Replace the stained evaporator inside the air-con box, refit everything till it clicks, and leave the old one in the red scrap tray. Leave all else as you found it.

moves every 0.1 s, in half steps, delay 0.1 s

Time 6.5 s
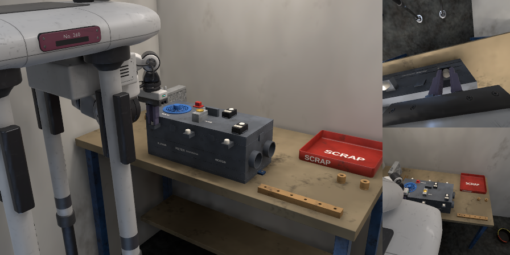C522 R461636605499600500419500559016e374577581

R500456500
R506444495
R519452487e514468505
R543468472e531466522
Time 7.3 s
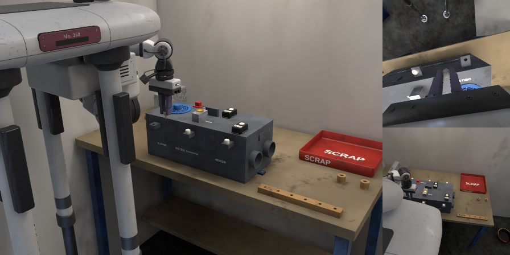C522 R475624595499600500419499559016e384567588

R591494435e601496568
R590496437e609496561
R588496435e617508557
R588494435e622502546
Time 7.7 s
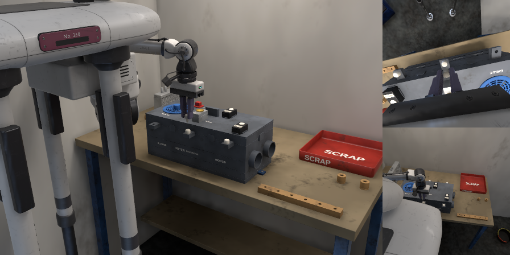C522 R495623581499600500419499559016e405564602

R588494435e629506536
R588494435e633510527
R590496434
R588496435
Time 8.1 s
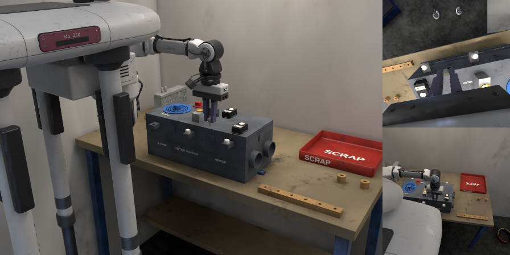C522 R515622568499600500419499559016e433565611

R588496435e630512495
R588498435e627518488
R588506435
R587518437501500498500
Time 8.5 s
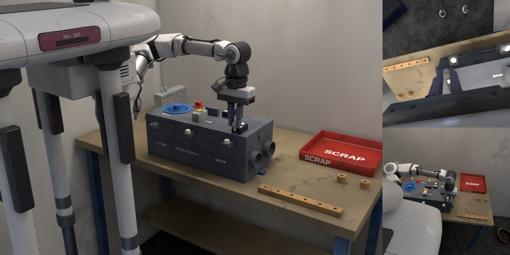C522 R534621554499600500419499559016e460566610

R584532438
R582544441e596512459
R581548442
R581548442
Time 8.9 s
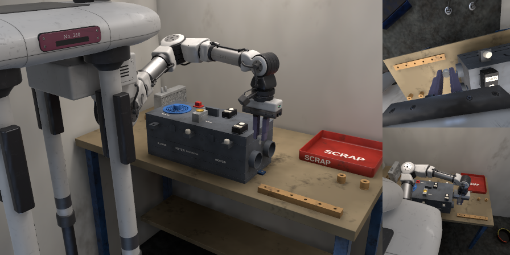C522 R555630539499600500419499559016e489569600

R581548442
R581550442e580530444
R581550442e574524438
R580550444
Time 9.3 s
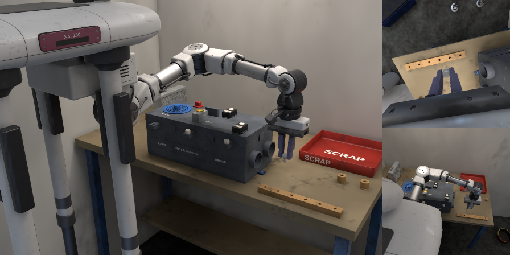C522 R570639529499600500419499559016e503574591

R580548444
R581550442
R581548442e557534420
R576548446e550534420
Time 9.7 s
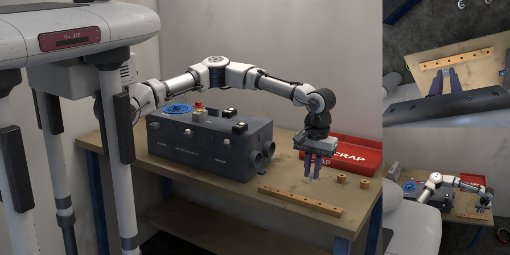C522 R587649516499600500419499559016e518582576

R568544453e543536423
R548544468e527532445
R529538484e516524467
R512524497e507512487
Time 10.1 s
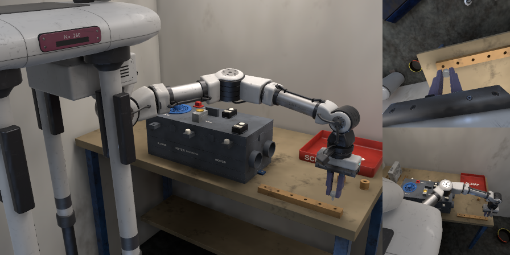C522 R600659507499600500419499559016e527589560

R504508501
hold
hold
R501506498
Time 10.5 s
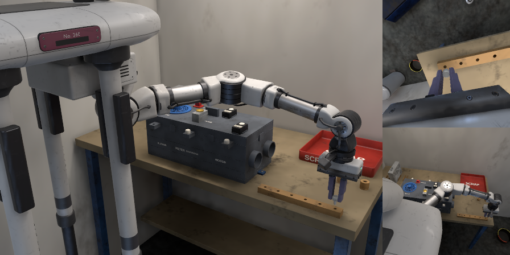C522 R601661507500600500419500559016e528590559

R504514495
R504520495
R501524498
R500524500
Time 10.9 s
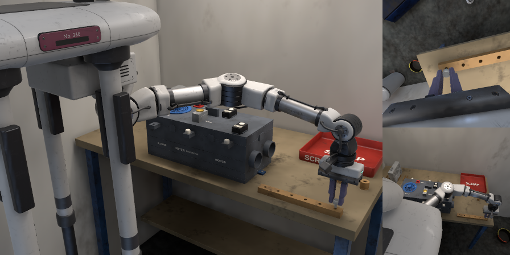C522 R601664506500600500419500559016e529592558

R500522500
R500516500
hold
hold
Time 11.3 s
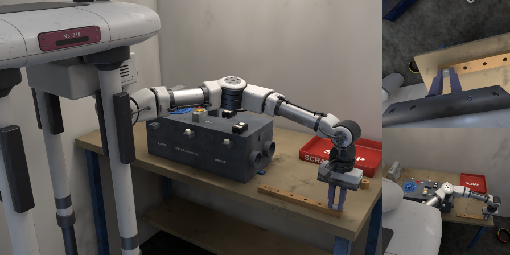C522 R601668506500600500419500559016e529595557

hold
R500500500500500500518
hold
hold
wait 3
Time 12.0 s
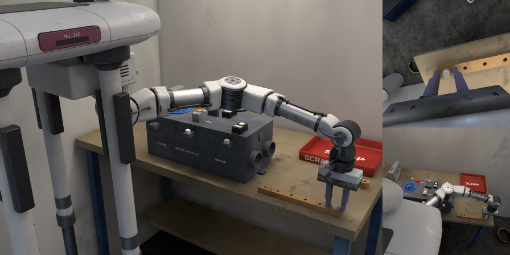C522 R601668506500600500419500559034e529595557

R498488503
R494466505
R483452513
R466450523e484462540
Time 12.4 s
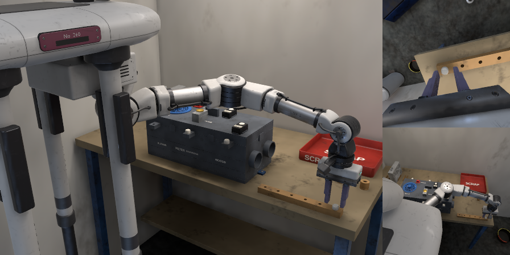C522 R600663507500600500419500559034e528593559

R450452538e471460561
R434452551e457460577
R423450555e449462581
R421448559e440458580
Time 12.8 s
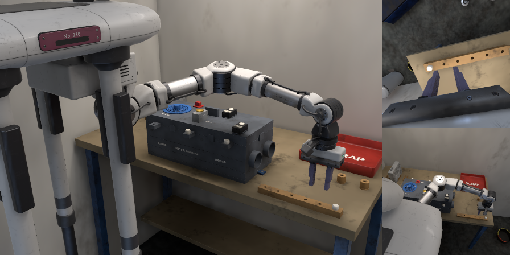C522 R586651517500600500419500559034e518583576

R421448559e436460575
R421450559e433464570
R421448559e429466565
R419448558e421464562
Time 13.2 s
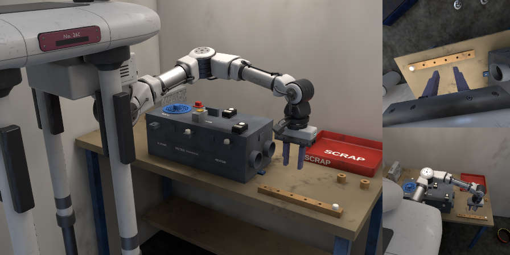C522 R571642528500600500419500559034e507576587

R421448559e419466555
R421448559e417472551
R421452559e411476549
R417460561e404480544
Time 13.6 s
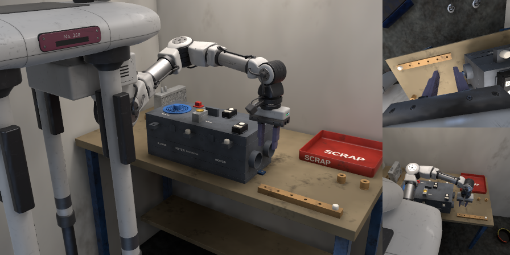C522 R553631540500600500419500559034e490569599

R414472564e398490542
R412486565e392500540
R412496565e388506535
R412500565e383512529
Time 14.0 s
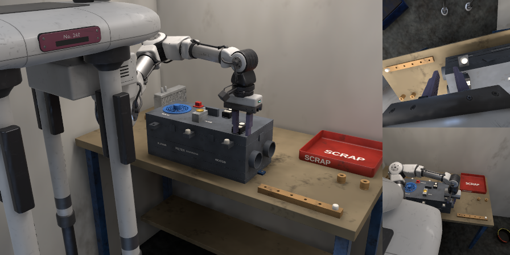C522 R534626553500600500419500559034e468567609

R410500566e379516521
R410498566e377520513
R412498565e373522505
R412500565e374524493
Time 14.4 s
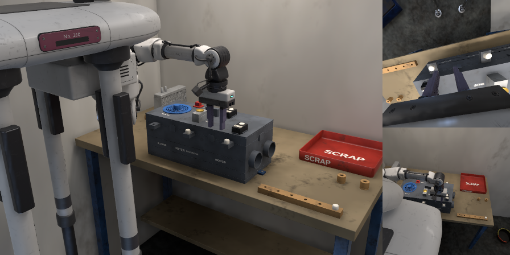C522 R515626567500600500419500559034e441570613

R416502562e377526486
R422504557e389528479
R437512546499500502500e414530480
R459524530e444524485
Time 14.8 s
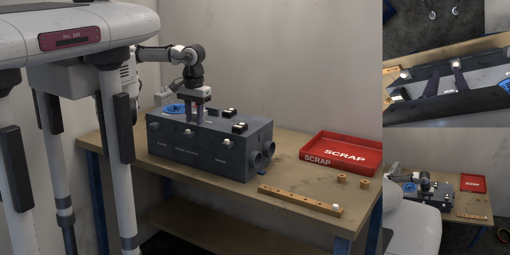C522 R497627579500600500419500559034e415576610

R478536516
R491540506
R499532502
hold
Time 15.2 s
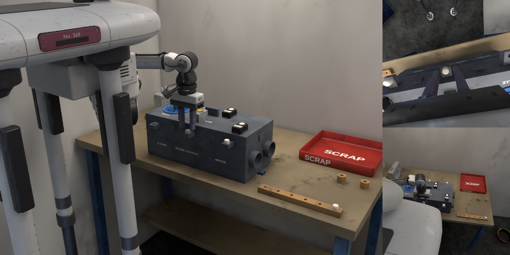C522 R493635582499600500419500559034e407582607

hold
hold
hold
R501506498
R500512497500500500466
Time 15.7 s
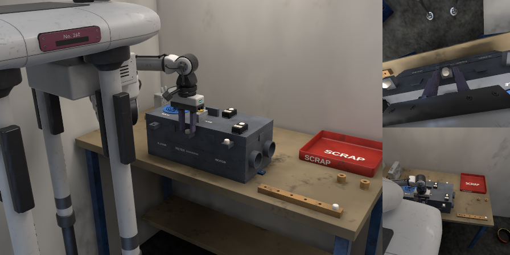C522 R493635582499600500419500559034e407582608

R500510497
R500504500
hold
hold
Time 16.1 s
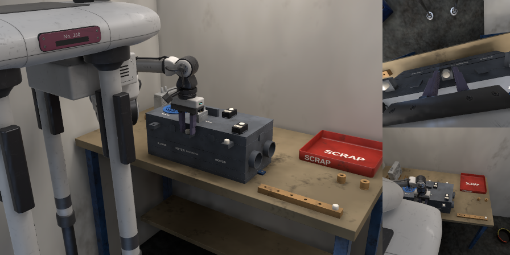C522 R493637582499600500419500559026e407583608

hold
R500496500
R500478500
R501458498
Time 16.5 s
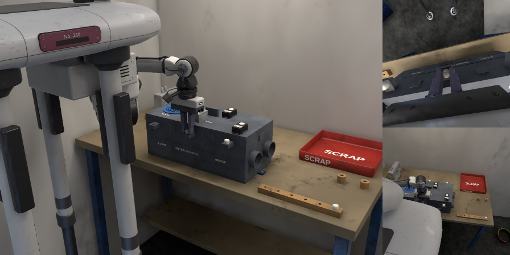C522 R493636582499600500419500559016e407583608

R506448495
R519454487
R541470473
R563486457e586466520
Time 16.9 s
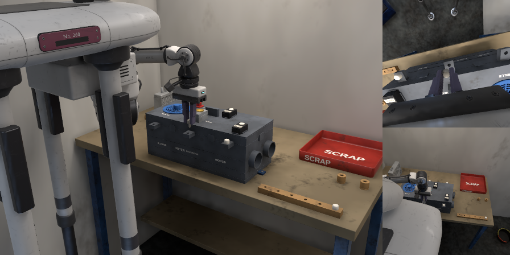C522 R498626579499600500419500559016e414577609

R578498443e609464520
R586502439e620472515
R587502437e624476506
R587502437501500498500e623478497
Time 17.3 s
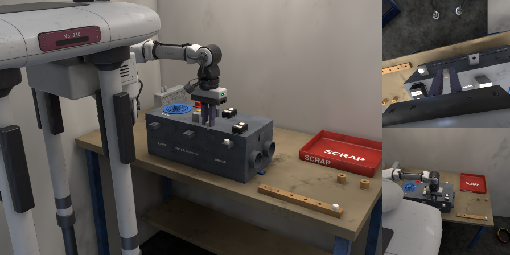C522 R513625568499600500419499559016e432571612

R588502435e621482489
R588502435e617484481
R587504437e613488473
R587506437e609496468
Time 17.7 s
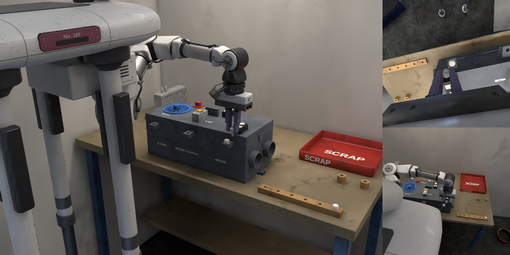C522 R532626555499600500419499559016e459567611

R586518439e602502465
R582530441
R580542444
R577550445
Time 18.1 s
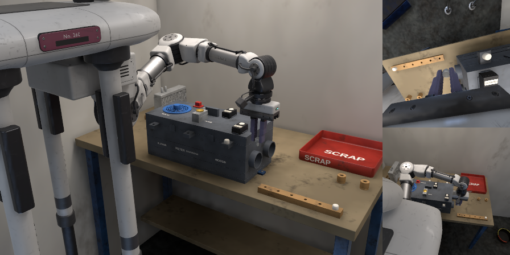C522 R551630542499600500419499559016e482567603

R576554446e581526452
R576556446
R576554446
R576556446
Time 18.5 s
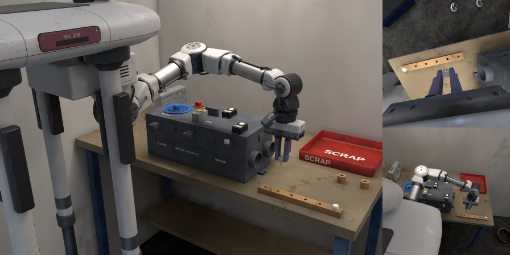C522 R567642530499600500419499559016e501573593

R576556446e566534436
R575554448
R569550451
R560550457501500498500
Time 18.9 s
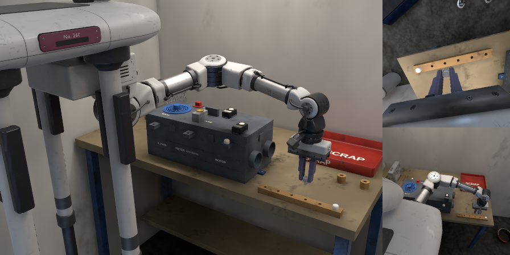C522 R584653519499600500419499559016e516582579

R544548470
R526542484
R511524495
hold
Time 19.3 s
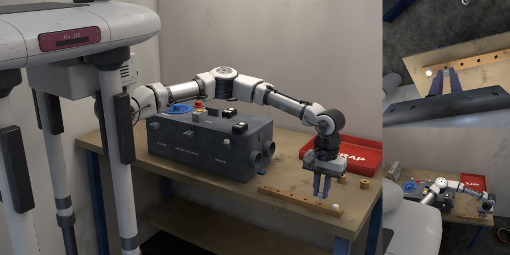C522 R592662513500600501419499559016e523589569

hold
R499510502e500498500
R500520500
R500524500
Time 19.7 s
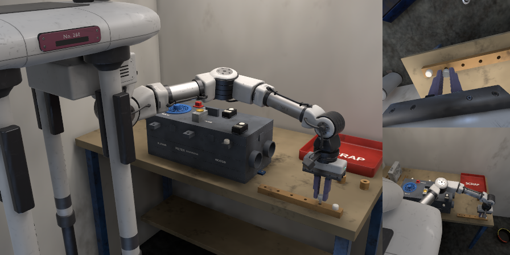C522 R592664513500600501419499559016e523590569

R500524500
R500516500
hold
hold
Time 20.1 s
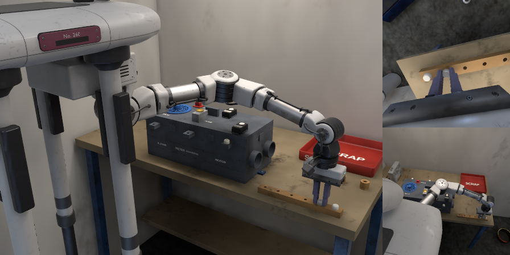C522 R592668513500600501419500559016e524592569

R500500500500500500518
hold
hold
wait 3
R499496502
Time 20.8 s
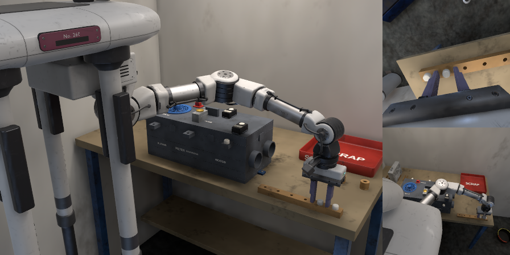C522 R592668513500600501419500559034e524592569

R496478502
R491458506
R479450515e485468524
R464450526e472458539
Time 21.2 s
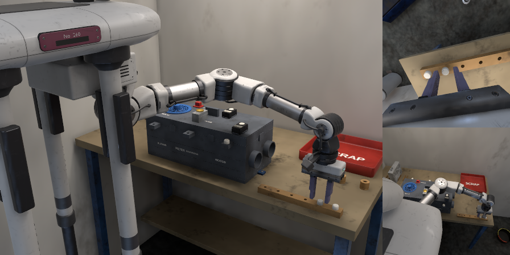C522 R591663514500600501419500559034e523590570

R448446539
R433444548
R427442553
R424442554e436460565
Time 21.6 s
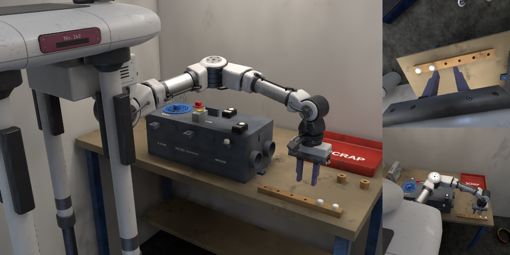C522 R580652521500600501419500559034e514581581

R424442554e428454562
R425442552e425456557
R425442552
R425442552
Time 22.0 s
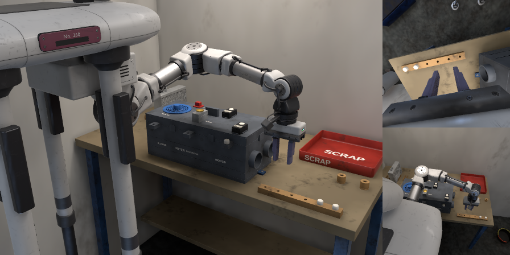C522 R564640532501600501419500559034e499572594

R424446554
R422452557499500502500e408474542
R418468559e401482542
R415484560e398494540
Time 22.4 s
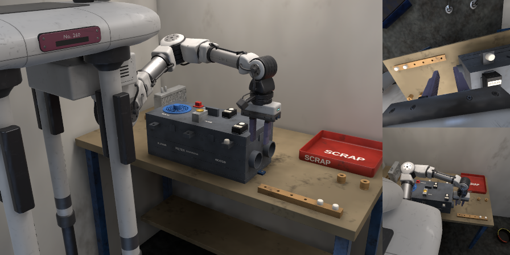C522 R547628543500600501419500559034e481567603

R418496559e398506535
R424504554e404510527
R446518537
R469532522
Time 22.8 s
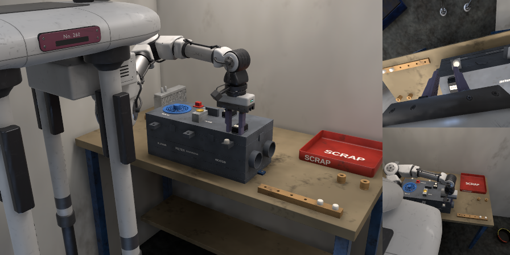C522 R530627555500600500419500559034e459567611

R487540511
R495538504
R500522500
hold
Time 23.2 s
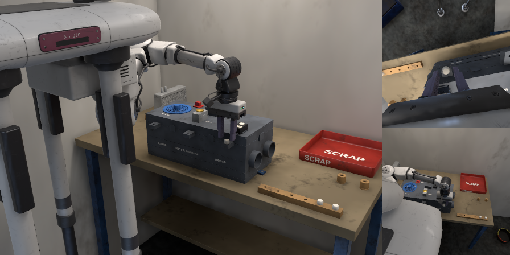C522 R525634558500600500419500559034e454571612

hold
hold
R500506500
R500512500500500500466
R500510500
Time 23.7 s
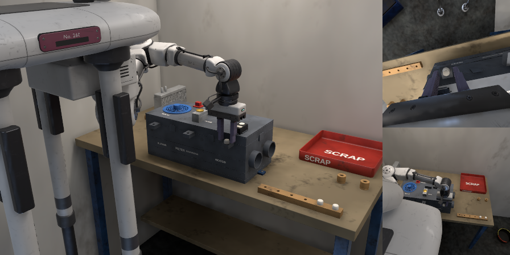C522 R525635558500600500419500559034e454572613

hold
hold
hold
hold
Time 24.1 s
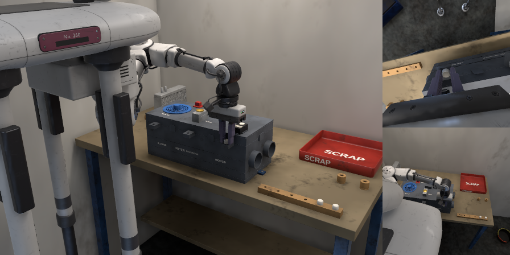C522 R526637558500600500419500559016e455572613

R499496502
R500480500
R500458500
R505448496e500472493
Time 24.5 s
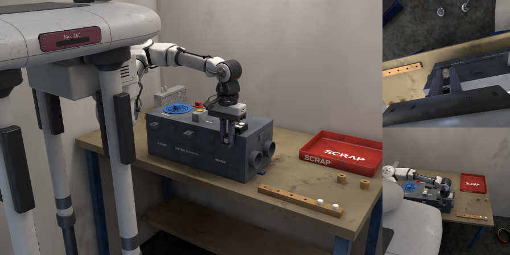C522 R526634558500600500419500559016e454572613

R518454488e514470491
R543470472
R563490457
R576506446
